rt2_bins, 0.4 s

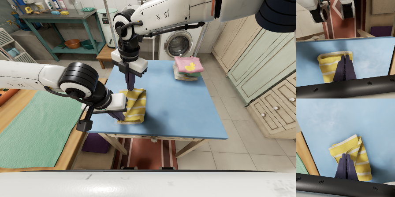R 482 86 883, 7 12 -99, -48 -87 -14, 2. L 349 121 825, 15 -11 -98, -2 99 -11, 3. Base. Head 0 52. Camera 145 0 1228, 61 0 -79, 0 -100 0

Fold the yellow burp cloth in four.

0 139 146 113 130 127 131 255 128 128 128 128 128 128 255 128 128 128 128 128
